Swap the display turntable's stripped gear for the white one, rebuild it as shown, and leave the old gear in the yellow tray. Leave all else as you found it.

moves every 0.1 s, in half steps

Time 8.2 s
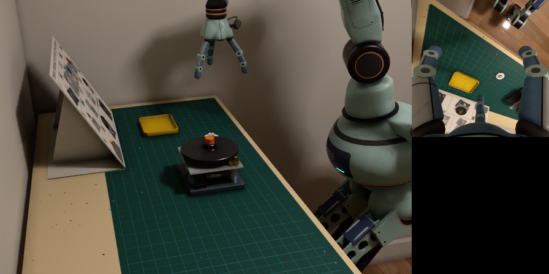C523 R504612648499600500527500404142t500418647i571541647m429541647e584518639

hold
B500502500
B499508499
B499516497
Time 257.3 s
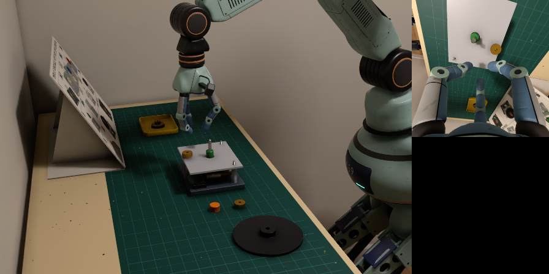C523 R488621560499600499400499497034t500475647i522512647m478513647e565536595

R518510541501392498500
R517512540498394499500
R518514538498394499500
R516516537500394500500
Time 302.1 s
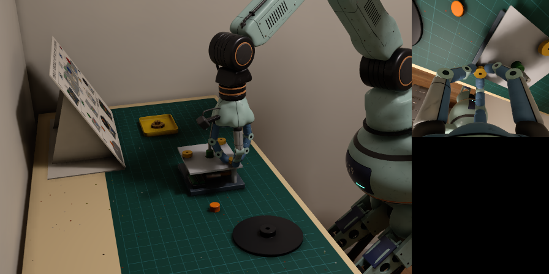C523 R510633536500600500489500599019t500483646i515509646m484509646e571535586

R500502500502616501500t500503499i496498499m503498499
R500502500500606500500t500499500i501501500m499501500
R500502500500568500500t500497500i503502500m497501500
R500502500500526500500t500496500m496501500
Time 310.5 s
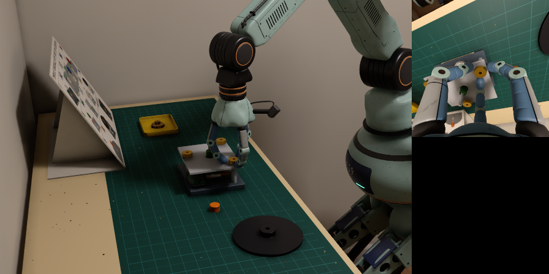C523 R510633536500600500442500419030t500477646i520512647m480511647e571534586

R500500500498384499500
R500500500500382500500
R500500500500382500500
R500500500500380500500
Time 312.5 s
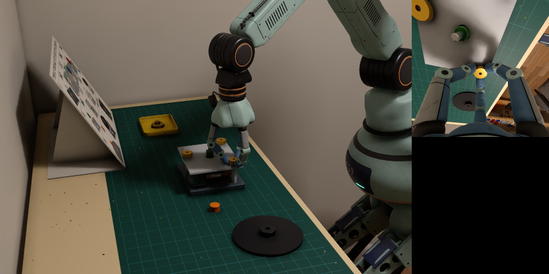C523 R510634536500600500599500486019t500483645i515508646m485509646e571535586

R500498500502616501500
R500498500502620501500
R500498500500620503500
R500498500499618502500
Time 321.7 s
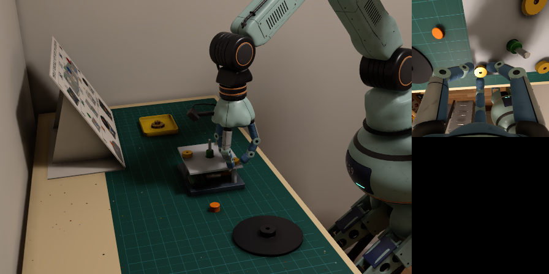C523 R510633536500600500527500596028t500478647i519511646m481511647e571534586

R500500500498382499500i501501500
R500500500500382497500
R500500500500382500500
R500500500500382500500
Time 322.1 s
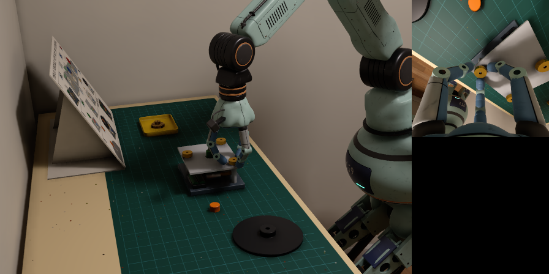C523 R510633536500600500442500581030t500477647i520512646m480512647e571534586

R500500500498382499500
R500500500500382497500
R499500502501384498500
R500500500498382499500
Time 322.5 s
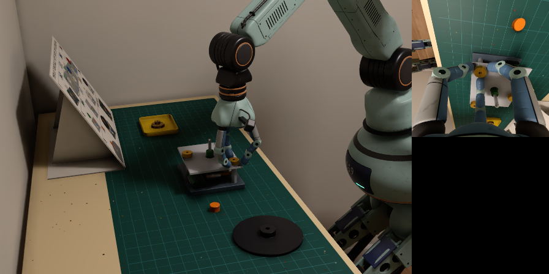C523 R510633536500600501400500506030t500477647i520512646m480512647e571535586

R500500500498382499500
R500500500498382499500
R500500500500382500500
R500500500500380500500
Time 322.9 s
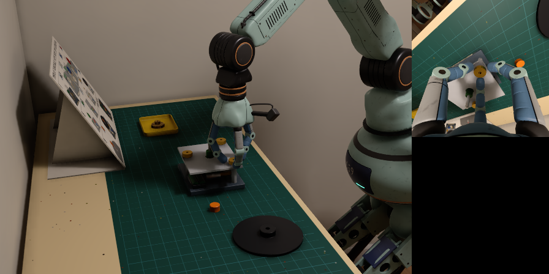C523 R510633536500600500433500426030t500477647i520512646m480512647e571534586

R500500500500382500500
R500500500500384497500
R500500500500384497500
R500500500500382500500
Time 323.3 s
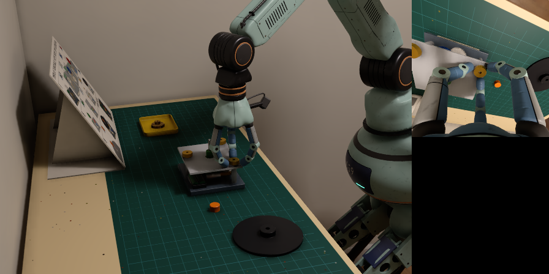C523 R510633536500600500516500401030t500477647i520512646m480512647e571535586

R500500500500382500500
R500500500500382500500
R500500500498382499500
R500500500498380499500
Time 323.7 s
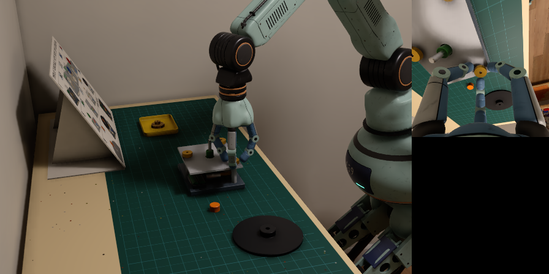C523 R510633536500600500586500450030t500477647i520512646m480512647e571534586

R500500500500380500500t500505500i496498500m504498500
R500500500500382500500
R500502500498390499500t500505500i496498500m504498500
R500502500500430500500t500505500i496497500m504497500
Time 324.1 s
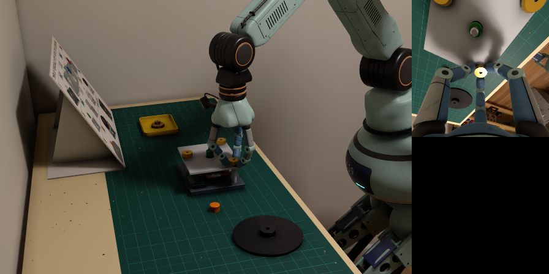C523 R510634536500600500594500533023t500481647i517511647m483510647e571535586

R500500500500474500500t500500499i500499500m504497500
Rt500507497i492494496m509495496
Rt500514493i483489490m518491490
R500500500500510500500m517492489
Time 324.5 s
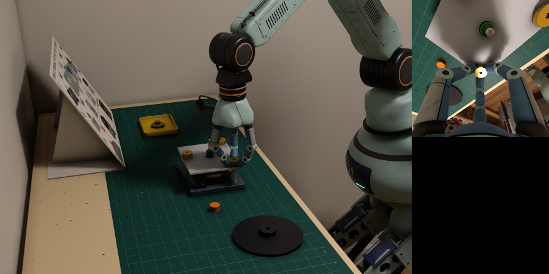C523 R510634536500600500590500544020t500483646i516510647m484508647e571535586

R500500500500548500500i483490490
R500500500502588501500m516493491
R500500503502606501500t500514493i481490489m516491491
R502498501500610500500t500516492i479490488m517488489
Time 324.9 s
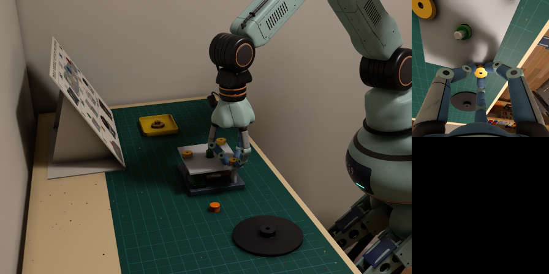C523 R510634536500600500600500490019t500483646i517508646m486510646e571535586

R500498500500610500500t500518491i477490486m519486487
R500498500502610501500t500519490i476490485m520486486
R500498500502610501500
R501498498500612500500t500518490m520485486
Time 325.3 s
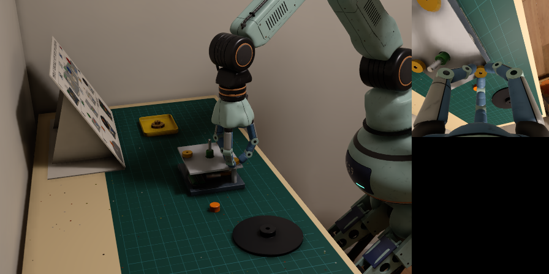C523 R510634536500600500559501419018t500483646i516508646m486509646e571535586

R501498498500610500500
R501498498500612500500
R501498498502610501500
R500498500502610501500
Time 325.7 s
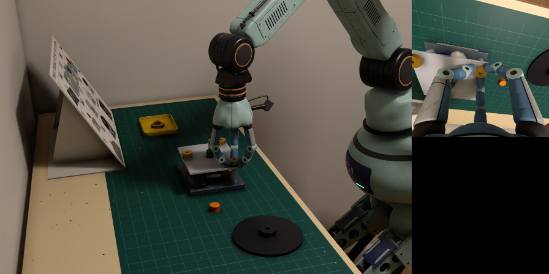C523 R510634536500600501479501402018t500483646i515508645m485509646e571535586

R500498500499610502500
R501498498499610502500i477490486
R501498498500612500500
R498498499502610501500
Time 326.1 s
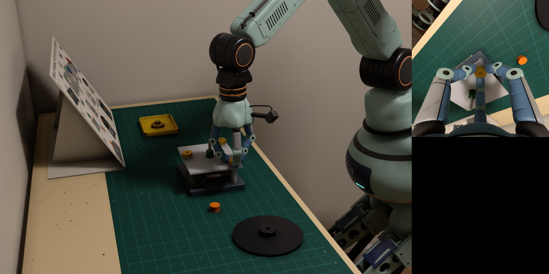C523 R510634536500600500414500450018t500483646i515509645m485509646e571535586

R498498499502610501500
R500498500499610502500
R500498500499610502500
R498498499502612501500t500516492i479493489m517486488
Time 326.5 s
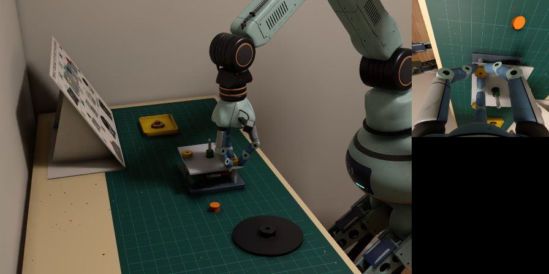C523 R510634536500600500405500531018t500483646i516508645m486510646e571534586

R498498499502610501500
R498498499499602502500i478494488m517484487
R500498500500566500500t500518490i476493486m519482485
R500498500500524500500i475494486m518480485
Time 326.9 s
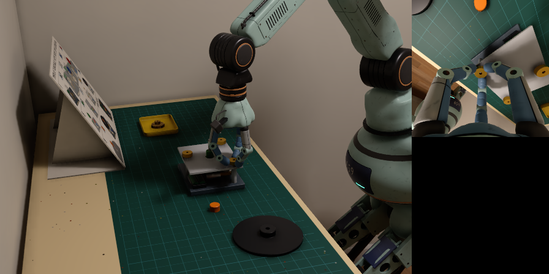C523 R510634536500600500443500582018t500483646i516506645m487512646e571535586

Ri475495487m517478485
Ri476497488
Rt500514493i484494491m516485489
Rt500505498i493499497m505494497
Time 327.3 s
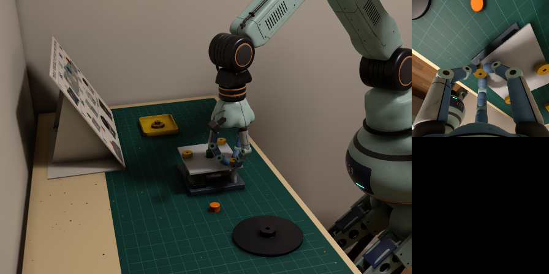C523 R510634536500600500447500585018t500484646i516505645m487513646e571535586

Rt500499500i501501500m499500500
Rt500497500i502502500m497501500
Rt500496500i502502500m496501500
hold
hold
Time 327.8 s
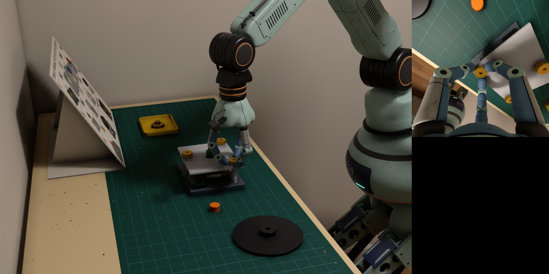C523 R510634536500600500447500585027t500479646i519507645m483515646e571534586

hold
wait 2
R500484497500498500500
R502470491500496500500t500495500i505504500m495502500
R508472468500488500500t500493500i506506500m493501500
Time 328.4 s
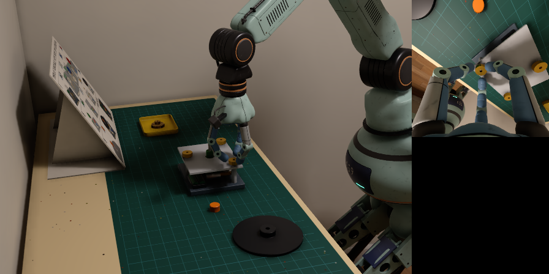C523 R510630535500600500446500584029t500478646i520508645m482515646e572534586

R517484441500478500500t500493500i506506501
R523494418500468500500m496499500
R526500408500460500500
R529508402500456500500
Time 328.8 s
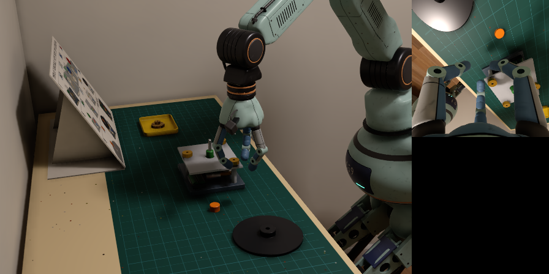C523 R515628519500600500429500570042t500471646i525514646m476515646e572538578

R527512403500454500500i500501500m499500500
R527516403498454499500
R527520403498454499500
R525526409500460500500
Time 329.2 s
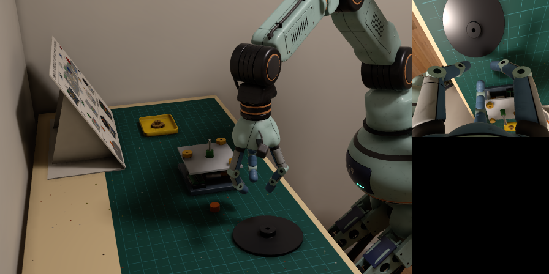C523 R520631498500600501409500542042t500471646i525514646m475515646e571548565

R523530418500464500500
R518534440497472500500
R511532465497482500500
R504520485
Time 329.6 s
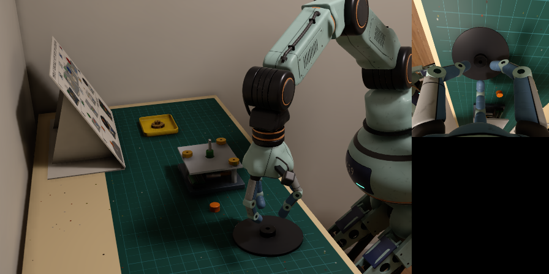C523 R524638484500600501402500521043t500471646i525514646m475515646e571558555

hold
R500500500
R500500500
R500504500
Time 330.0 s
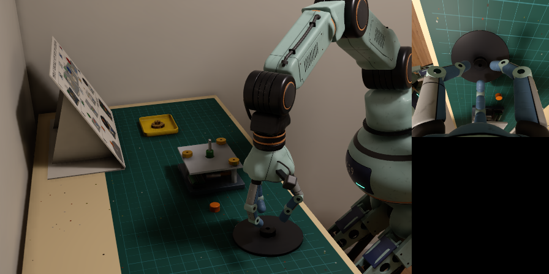C523 R524639484500600500402500521043t500471646i525514646m475515646e571558555

R500520500
R499534502
R499536502
R500528500t500504500i496498500m503497500
